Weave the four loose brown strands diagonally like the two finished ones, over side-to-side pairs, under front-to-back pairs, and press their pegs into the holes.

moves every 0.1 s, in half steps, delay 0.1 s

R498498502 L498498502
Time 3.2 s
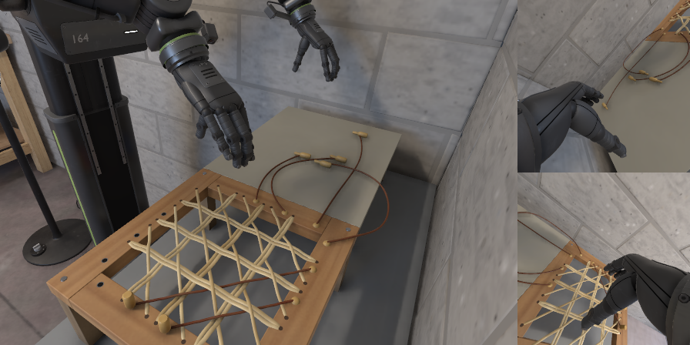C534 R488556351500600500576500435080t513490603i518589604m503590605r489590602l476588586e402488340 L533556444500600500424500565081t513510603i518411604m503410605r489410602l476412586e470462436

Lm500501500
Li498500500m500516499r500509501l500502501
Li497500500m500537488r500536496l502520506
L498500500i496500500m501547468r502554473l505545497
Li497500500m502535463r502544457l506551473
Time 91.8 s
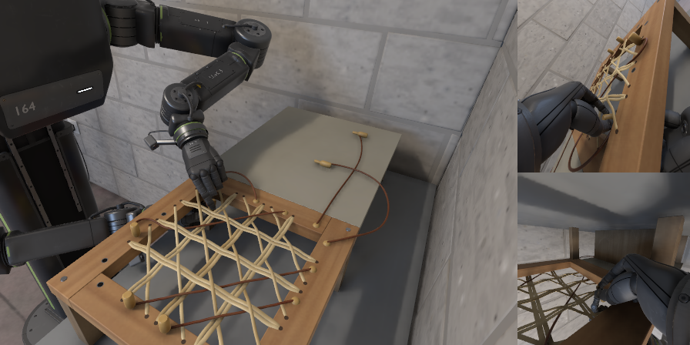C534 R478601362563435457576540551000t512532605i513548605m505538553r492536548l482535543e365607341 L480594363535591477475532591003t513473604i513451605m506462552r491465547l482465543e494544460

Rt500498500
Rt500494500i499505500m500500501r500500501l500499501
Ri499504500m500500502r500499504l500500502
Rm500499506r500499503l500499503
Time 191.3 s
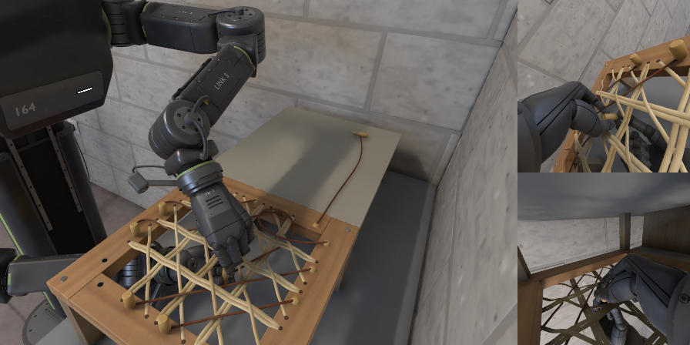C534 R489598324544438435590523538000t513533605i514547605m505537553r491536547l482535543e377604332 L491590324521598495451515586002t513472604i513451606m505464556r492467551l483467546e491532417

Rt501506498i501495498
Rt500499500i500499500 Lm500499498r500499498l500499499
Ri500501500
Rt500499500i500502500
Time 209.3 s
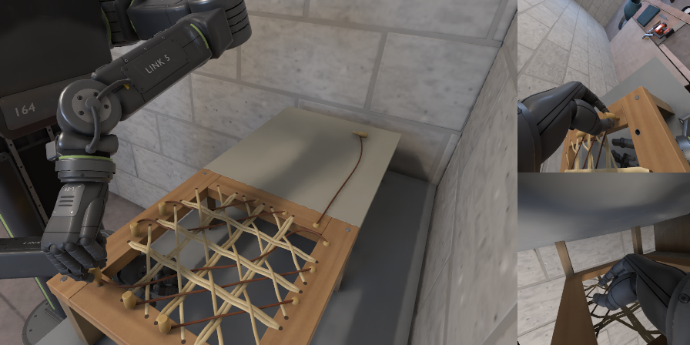C534 R467605318537453420592532524007t512525604i513553605m505536562r492534555l482533550e356606343 L448585317520598495521501598002t513471604i514450605m506462553r491464547l482465543e482521403

L498498502501500504500
hold
hold
hold
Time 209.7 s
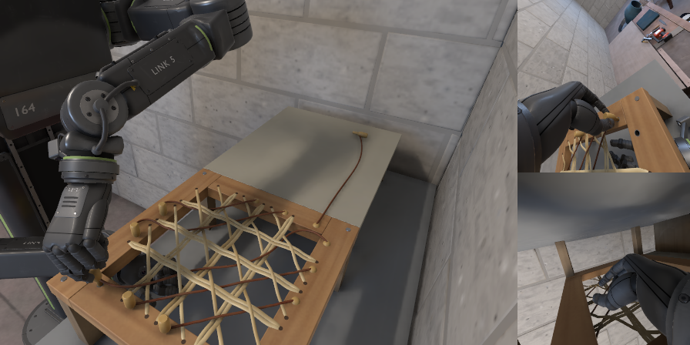C534 R467605318537453420592532524007t512525604i513553605m505536562r492534555l482533550e356606343 L448585317517598495521501598002t513471604i514450605m506462553r491464547l482465543e483521404

L498502502t502483494i503516494m500500501
L498506502t503474488i504525488r500500501l500500501
L498510502t503472486i504528485
L500514502r500499500l500499500
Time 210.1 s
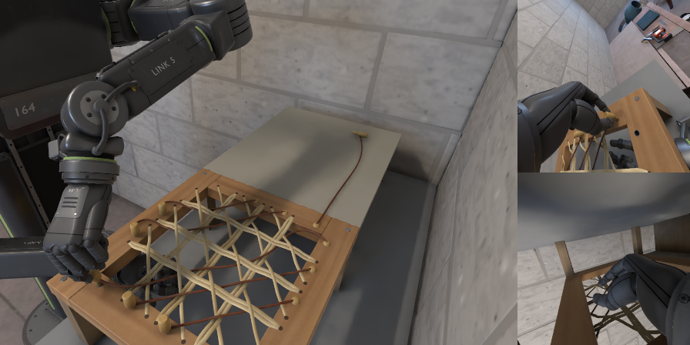C534 R467605319537453420592532524007t512525604i513553605m505536562r492534555l482533550e356606343 L448585317517598495521501598001t513470604i515450605m506462553r491464548l482465543e483522404

R500500502 L500512502t505473487i504528485m500500499l500500499
hold
L498506502r500500499
L498508502
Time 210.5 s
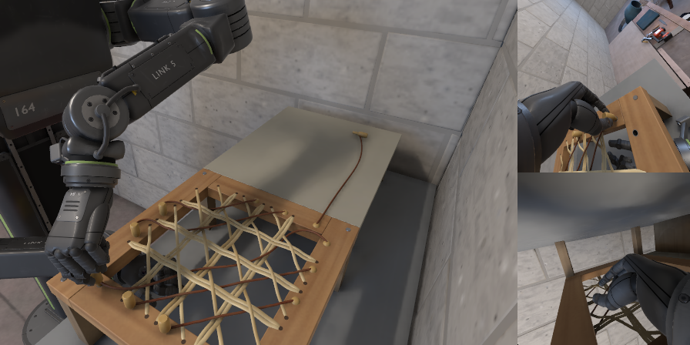C534 R467605319537453420592532524007t512525604i513553605m505536562r492534555l482533550e356606343 L448586317517598495521501598001t512470604i514451605m506462553r492464547l481465543e483523404

hold
L500508502
L500508502
hold
L498508502
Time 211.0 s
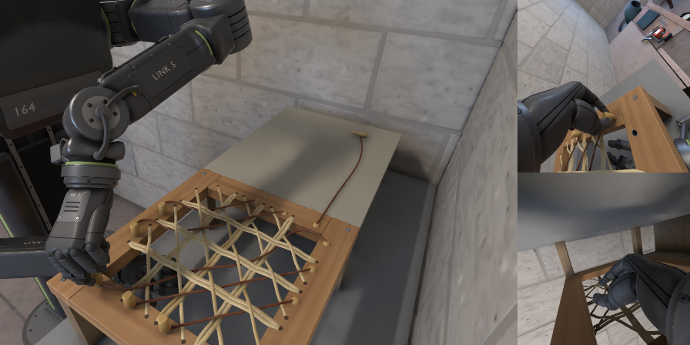C534 R467605319537453420592532524007t512525604i513553605m505536562r492534555l482533550e356606343 L448587317517598495521501598001t512470604i514451605m506462553r492464547l481465543e483523404

hold
hold
L498502502t505479491i504522490
L498496502t502493498i501508498
